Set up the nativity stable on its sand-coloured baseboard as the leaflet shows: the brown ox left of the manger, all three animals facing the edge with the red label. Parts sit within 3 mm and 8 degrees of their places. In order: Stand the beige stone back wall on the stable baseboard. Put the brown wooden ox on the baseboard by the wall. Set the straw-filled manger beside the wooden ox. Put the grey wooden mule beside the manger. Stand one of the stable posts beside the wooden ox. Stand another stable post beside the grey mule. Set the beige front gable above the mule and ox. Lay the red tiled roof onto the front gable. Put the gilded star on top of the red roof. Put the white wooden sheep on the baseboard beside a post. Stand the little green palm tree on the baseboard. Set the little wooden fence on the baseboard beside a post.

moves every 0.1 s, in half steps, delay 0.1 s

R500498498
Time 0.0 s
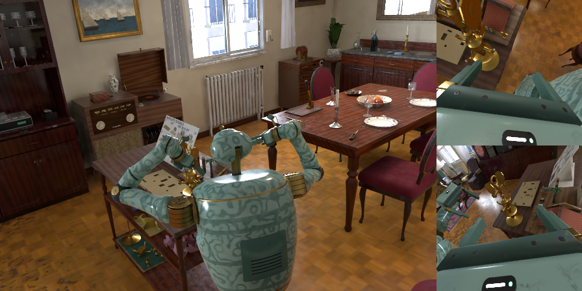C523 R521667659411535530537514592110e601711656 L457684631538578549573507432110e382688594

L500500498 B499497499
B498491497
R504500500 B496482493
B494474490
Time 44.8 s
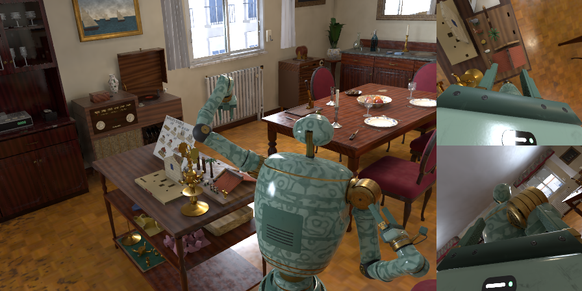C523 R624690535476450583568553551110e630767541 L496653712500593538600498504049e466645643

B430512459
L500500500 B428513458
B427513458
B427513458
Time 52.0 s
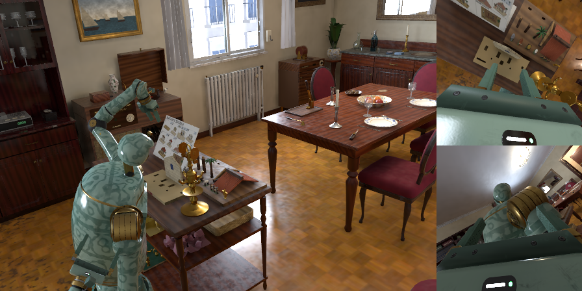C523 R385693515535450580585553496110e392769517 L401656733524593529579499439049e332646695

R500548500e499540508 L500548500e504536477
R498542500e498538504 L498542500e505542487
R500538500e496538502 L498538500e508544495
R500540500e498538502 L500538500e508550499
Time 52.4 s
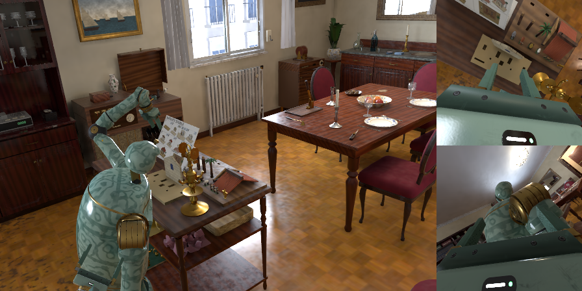C523 R386704515535451580584554496110e392780519 L401668733523593529579499439049e333656690

R498540498e498538502 L498538498e508552501
R496538498e496536502 L496536498e508552499
R496530500500500498500e490534499 L494526499e510546495
R496514500e490522499 L492512499500500498500e505528493
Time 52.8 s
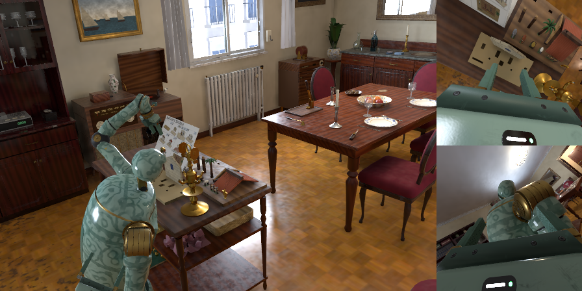C523 R386712515535451580584554496110e391787519 L401675732524593529579499439049e334665691

R496504498 Le500508496
R496500498
hold
hold
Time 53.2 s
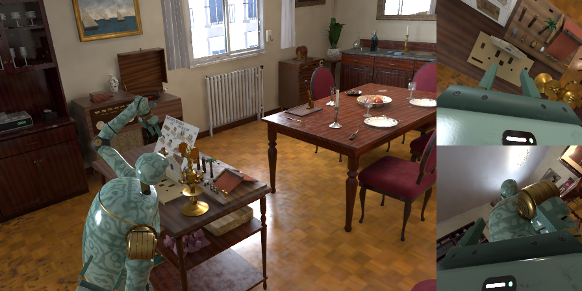C523 R385714515535450580585553496110e390789519 L400676732525592529579498439049e335668690

L517520510500502500500e508520533
L536544518500506500500e515544567
L551564529498508502500e524554578
L560570532500508502500e530548571
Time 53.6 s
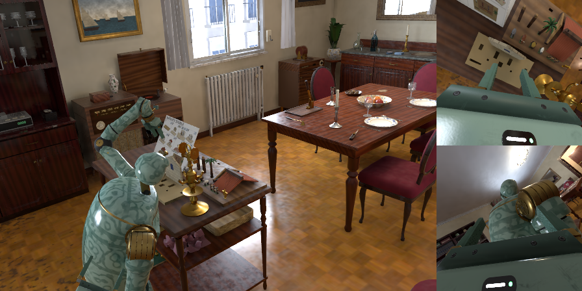C523 R385714515535451580585553496110e390789519 L405683735525593528577498437049e338676701

L562572532500510500500e531544561
L560572534500510500500e529536549
L562574534500510500500
L562574532500510500500
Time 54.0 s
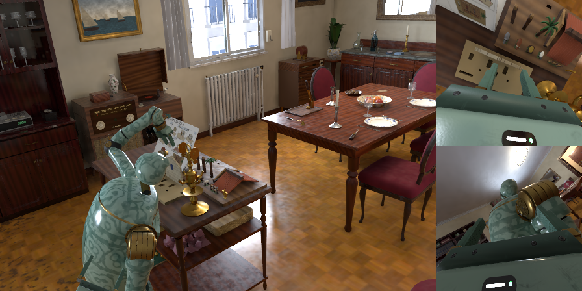C523 R385714515535451580585553496110e390789519 L419699743526593526573499432049e345684713

L560574532500512500500
L560574534500512500500
L560576532500510500500
L556578530500510500500
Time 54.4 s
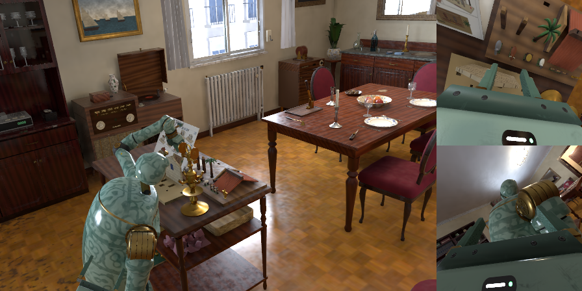C523 R385714515535451580585553496110e390789519 L432715750528593523567498426049e353692721

L547584529500510500500
L539584522500510500500
L524570514
L509550505502504500500e500518504
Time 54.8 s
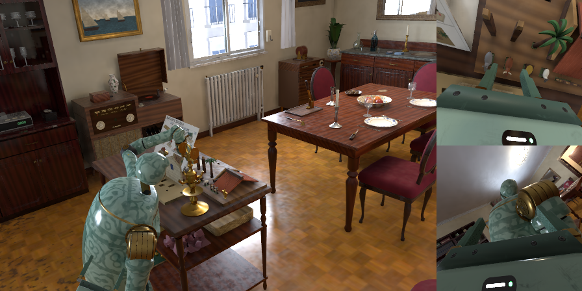C523 R385714515535451580585553496110e390789519 L442731755529594521562498421049e358698725

L500528502
L498514500
hold
L498500500
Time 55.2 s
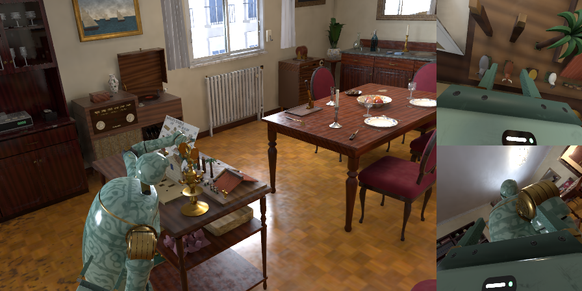C523 R385714515535451580585553496110e390789519 L443739756529593521560499420049e358700726

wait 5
L498500500
hold
L498498500
hold
hold
L502536500500500498500
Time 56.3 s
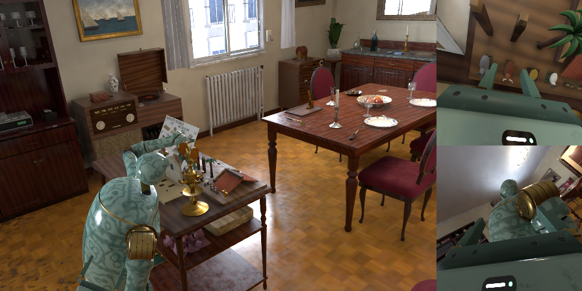C523 R385714515535451580585553496110e390789519 L443739756529593521560499420049e358700726

L506568497500500496500
L504562498
L500538498
L500520498
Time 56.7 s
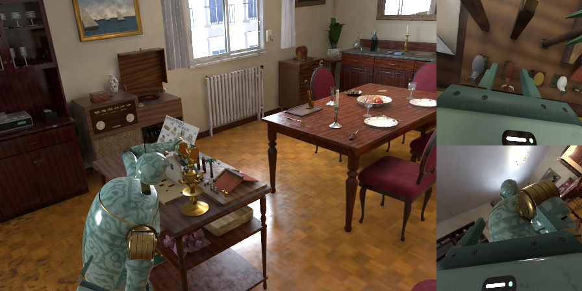C523 R385714515535451580585553496110e390789519 L444751756530593521560498420049e357701725

L500508498
hold
hold
L500500500500502500460
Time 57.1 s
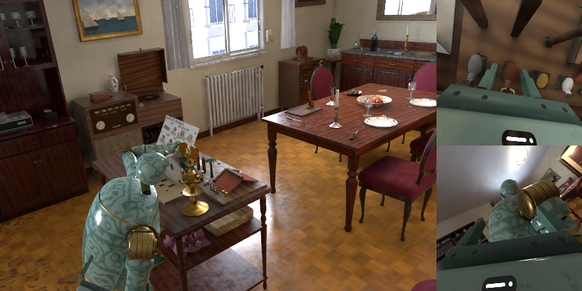C523 R385714515535451580585553496110e390789519 L444753756530593521560498420049e357701725

L500500500500502500460
L500500500500500500469
hold
L498494500
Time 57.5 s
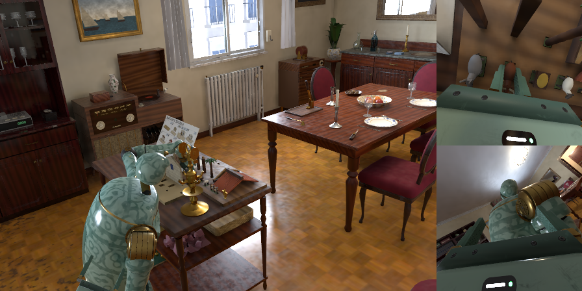C523 R385714515535451580585553496110e390789519 L444753756531593521560498420021e357701725

L498476500
L498452500
L494432503
L489422507e498494498
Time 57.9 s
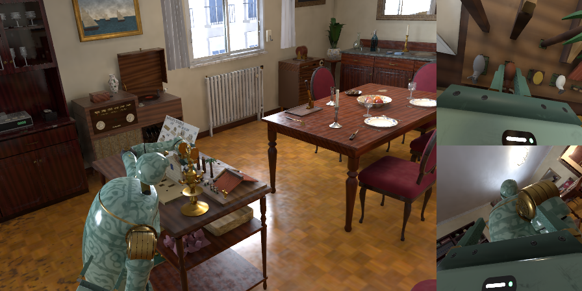C523 R385714515535451580585553496110e390789519 L443743756531593521560498420021e357700725

L473416515502500500500e489490493
L456416523
L444420526
L440424526
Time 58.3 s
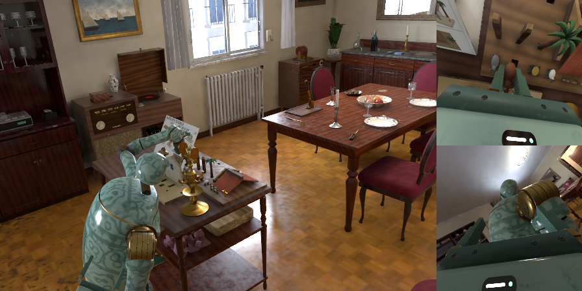C523 R385714515535450580585553496110e390789519 L435725760531593521560499420021e353695722

L436430525502498500500
L430434522
L425442510e467476471
L422454500500500502500e462482468
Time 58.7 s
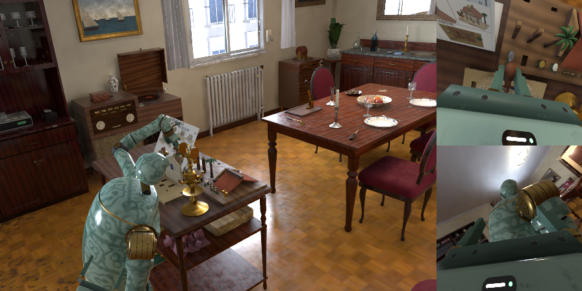C523 R385714515535450580585553496110e390789519 L422713764531592523560499420021e348690718

L418474485498500504500e451488459
L416494471
L420514462498500502500
L431532459496500502500
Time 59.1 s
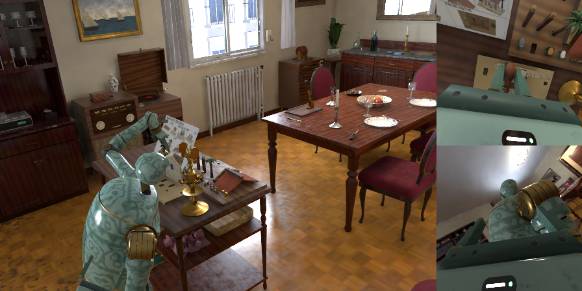C523 R385714515535450580585553496110e390789519 L402709759530593522560500420021e334689706

L454558465
L475580471e461552476
L494592479498500500500e473560489
L509594487500500498500
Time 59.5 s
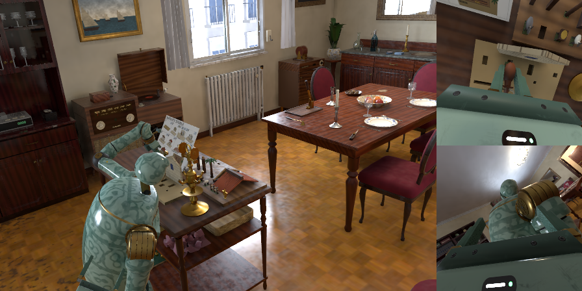C523 R385714515535451580585553496110e390789519 L395723753529593522560500420021e327696700

L515590494500500498500
L516582498500500498500
L510566499
L506548499e498530502
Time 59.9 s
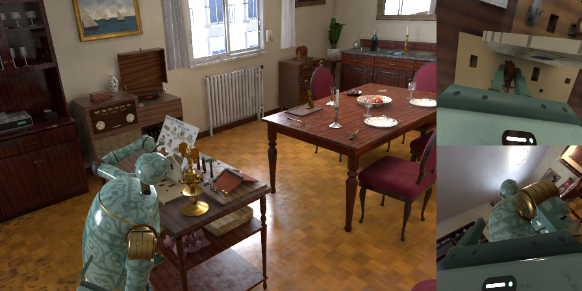C523 R385714515535451580585553496110e390789519 L398742753530593521560498420021e324706700

L502528500e498520500
L500514500
L498504498
hold
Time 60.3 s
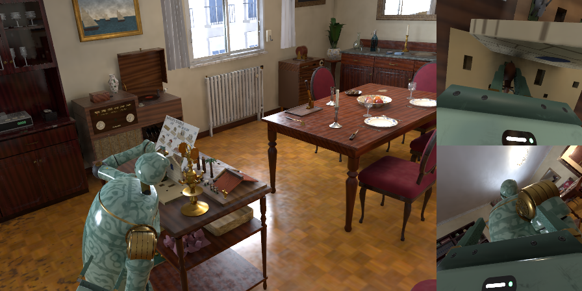C523 R385714515535451580585553496110e390789519 L399748753530593522561499420021e323710700

L500500500
hold
hold
hold
L500502500
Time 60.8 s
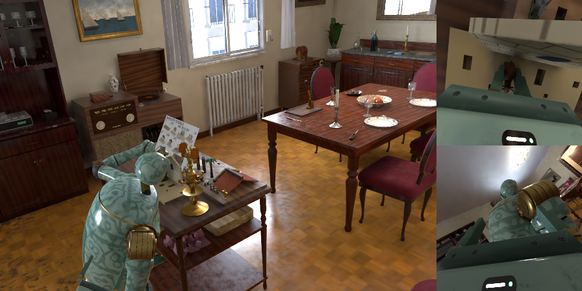C523 R385714515535451580585553496110e390789519 L399748753530593522561499420021e323710700

L500506500
L500508502
hold
L500502500
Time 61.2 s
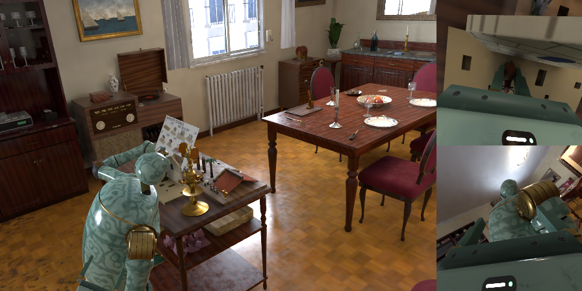C523 R385714515535451580585553496110e390789519 L399749753530593521561499420021e324711700

L500502498
L498504500
L498504500
L500506500
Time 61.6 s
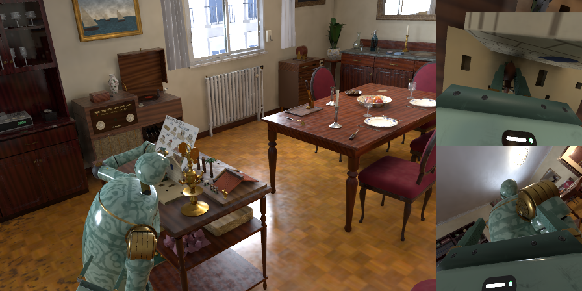C523 R385714515535450580585553496110e390789519 L399750753530593522561499420021e323711700

L500508500
L500510500
L500510500500498500500
L500510500
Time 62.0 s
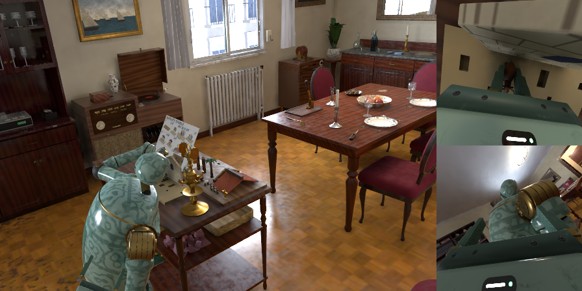C523 R385714515535451580585553496110e390789519 L399752753530593522561499421021e323712700

L500508500
L500504500
hold
hold
L500500500500500500500
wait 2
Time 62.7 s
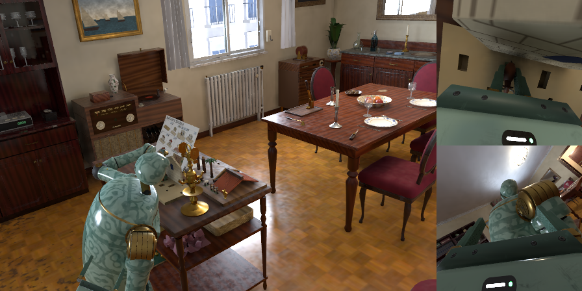C523 R385714515535450580585553496110e390789519 L399753753530593522561499421021e323712700

hold
L500500500500500500515
hold
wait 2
L498490498
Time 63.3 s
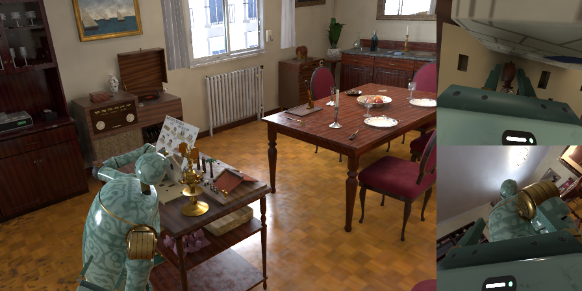C523 R385714515535451580585553496110e390789519 L399753753530593522561499421036e323712700

L491466495
L487442491
L491432491498500502500
L499428490496500504518e509466507
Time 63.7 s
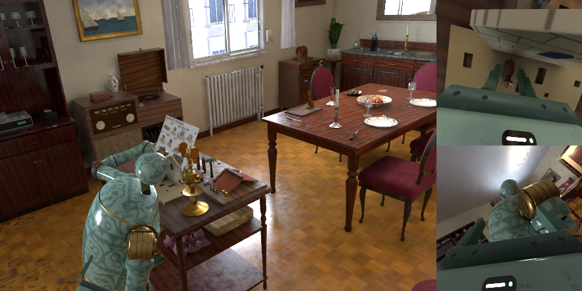C523 R385714515535450580585553496110e390789519 L397746752530593522561499421036e322709698

L512418485493500509500
L524410481489502513500
L538410480488502517500
L552416480486500520500
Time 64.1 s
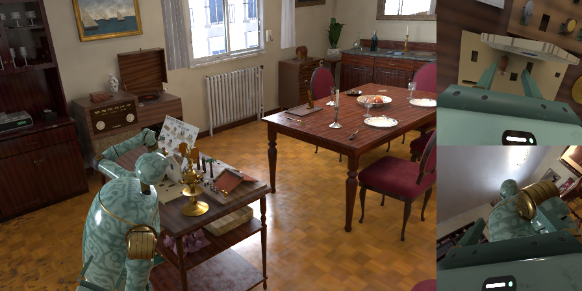C523 R385714515535450580585553496110e390789519 L399728748524595517561499421054e327697702

L569430483486500520500
L583450485490500515500e592448549
L595478488495500507500e588480551
L601508489
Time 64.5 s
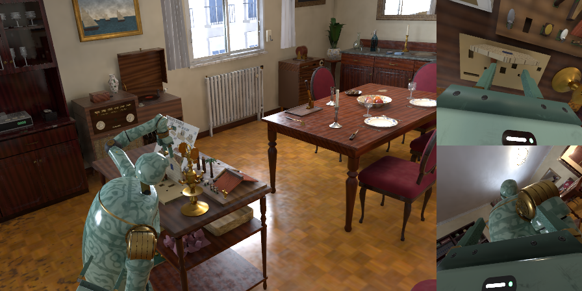C523 R385714515535450580585553496110e390789519 L416712744510599508561500420054e350680714

L602536493505502491500
L596556496510502485500
L590568496512500481500
L586576495514500478500
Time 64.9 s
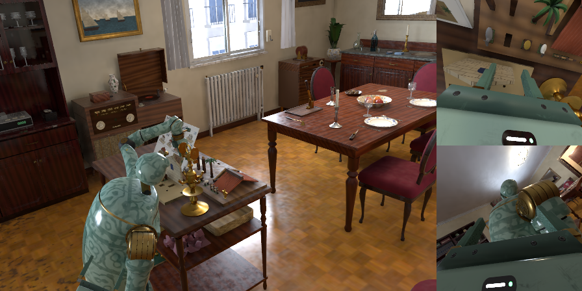C523 R385714515535451580585553496110e390789519 L437721742516598512560500420054e361689724

L576582494514500480500
L562580493510502485500
L536566496
L514546499
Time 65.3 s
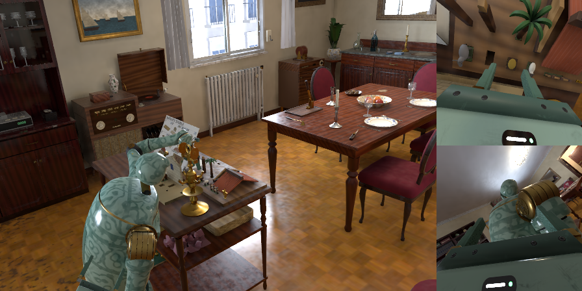C523 R385714515535451580585553496110e390789519 L451736741526595519560499420054e366698728

L504526500
L502514500
hold
hold
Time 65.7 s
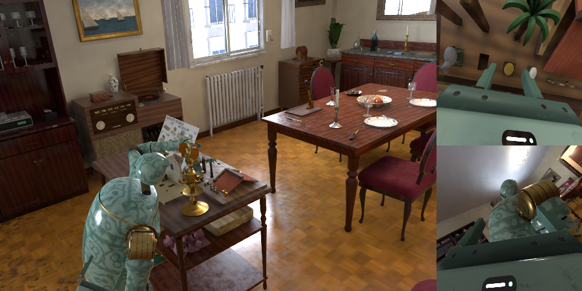C523 R385714515535451580585553496110e390789519 L453743741528594519560499420054e366700728

hold
hold
hold
L500524498
L502548498500498498500
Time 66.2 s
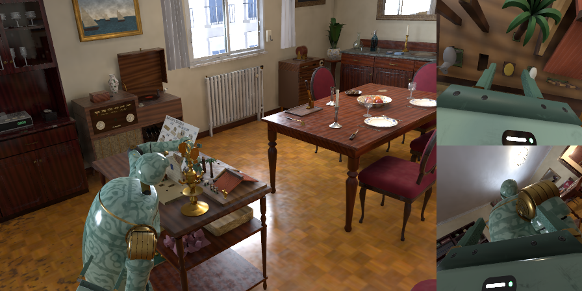C523 R385714515535451580585553496110e390789519 L453744741528594520560499420054e366700728

L502548500
L500534500
L498518498
L498508498
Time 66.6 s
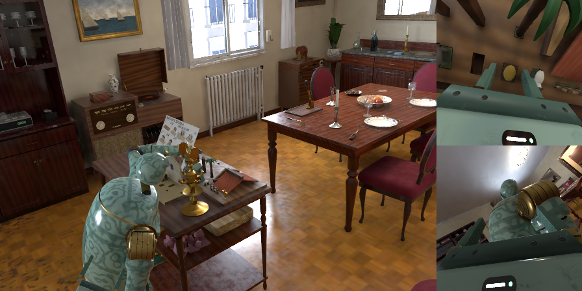C523 R385714515535451580585553496110e390789519 L454753741528594520561498420054e366700728

hold
hold
L500498500502500500460
L500498500502500500460
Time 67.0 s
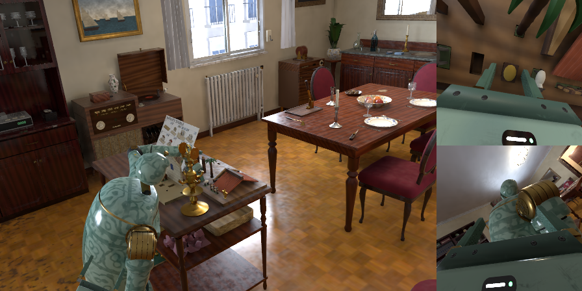C523 R385714515535451580585553496110e390789519 L454754741528594520560499420054e366700728

L500500500500500500460
L500500500500500500490
L498496500500500500490
L498476500500500500490e498504500
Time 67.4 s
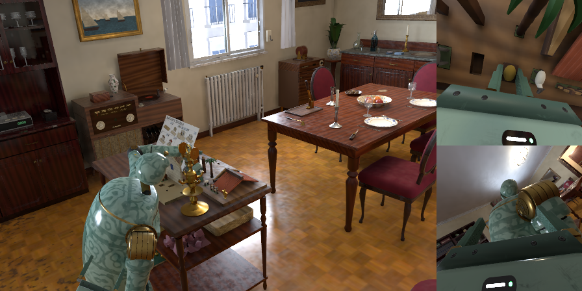C523 R385714515535451580585553496110e390789519 L454754741528594520560499420027e366700728

L500452500
L496432496
L489420491496500504500
L476410480493500509500
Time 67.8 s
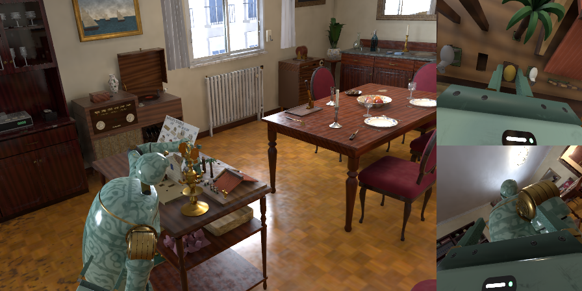C523 R385714515535451580585553496110e390789519 L453742741528594520560499420027e366700728

L461410470489500513500
L446412464486500516500
L435418459484500518500e484450480
L421434458484500518500e465452472
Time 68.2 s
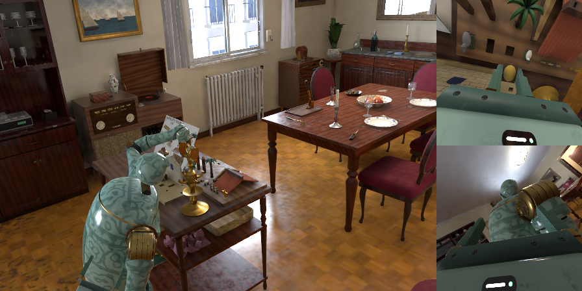C523 R385714515535450580585553496110e390789519 L441721733518598511560498420027e364691725

L407456460488500515500e444460462
L399484473e421484456
L398512489500498502500e406510452
L404540506506498495500e400534448
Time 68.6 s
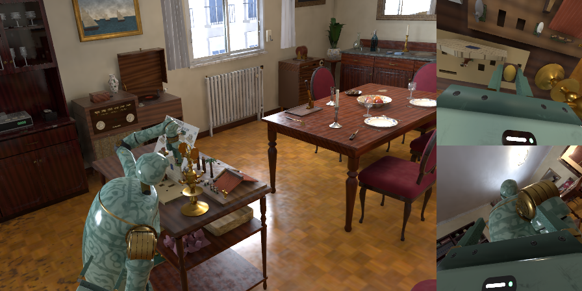C523 R385714515535450580585553496110e390789519 L424716727512599506560498420027e352687719

L414560521511500489500
L421570531512500485500
L429574532514500484500
L439580529512500485500e432572433
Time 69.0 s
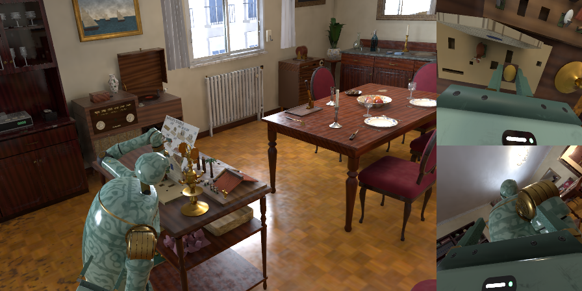C523 R385714515535451580585553496110e390789519 L405730732521597514561498421027e330697706

L450582523511500489500e447570439
L469568513507498493500e469550459
L488548503e486528481
L496528500
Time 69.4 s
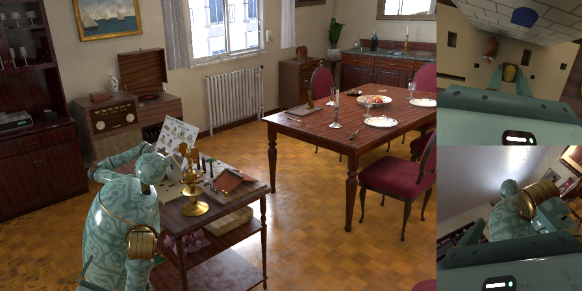C523 R385714515535451580585553496110e390789519 L397747737528594521561499421027e319712693

L498514500
L498506500
hold
hold
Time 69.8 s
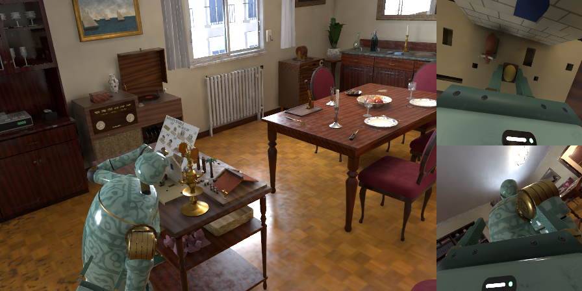C523 R385714515535451580585553496110e390789519 L396749737528594521561499421027e318713692

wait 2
L500502500500502500500
L498506500
L498506500
L498506498
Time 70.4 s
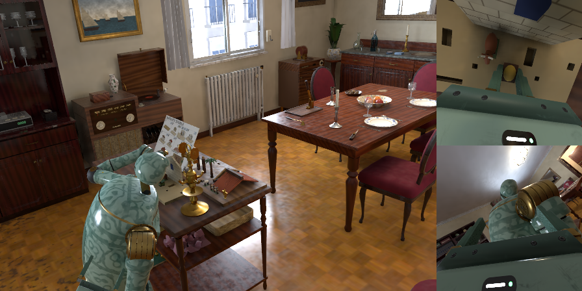C523 R385714515535451580585553496110e390789519 L396750737528594521561499420027e318713692

L500504498
L500502500
L500502500
L500504500
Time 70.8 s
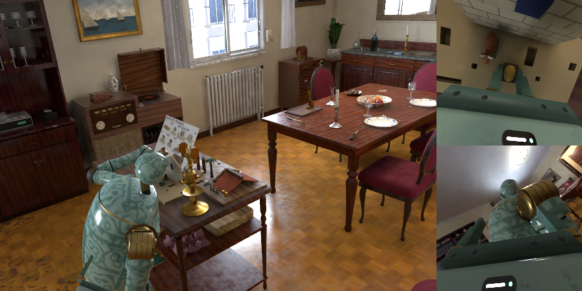C523 R385714515535451580585553496110e390789519 L396751737528594521561499421027e318714692

L500506500
L500508500
L500510500
L498510500
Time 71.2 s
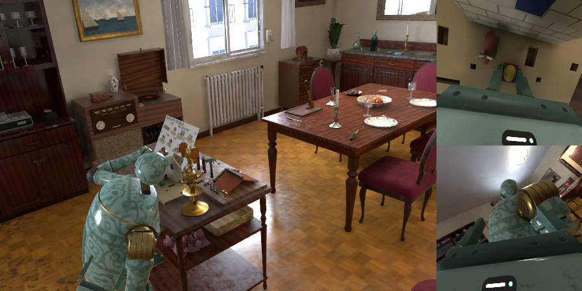C523 R385714515535451580585553496110e390789519 L396752737528594521561499421027e318714692

L498510500
L500508500500500502500
L500504500
hold
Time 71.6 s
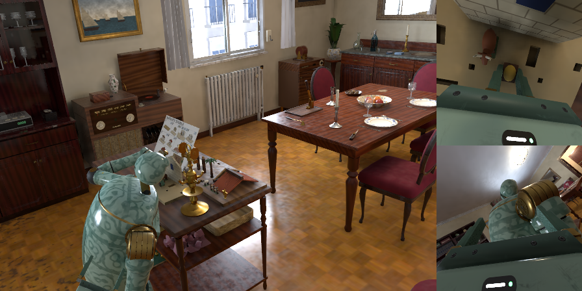C523 R385714515535450580585553496110e390789519 L396754737528594521561500420027e318714692

hold
L500500500
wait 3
L500500500500500500514
hold
hold
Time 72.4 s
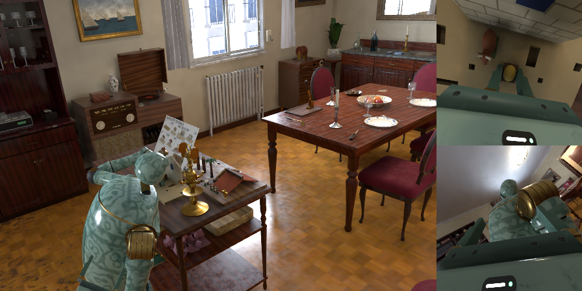C523 R385714515535450580585553496110e390789519 L396754737528594521561500420041e318714692

hold
L498490498
L493464495
L493438495498500502500
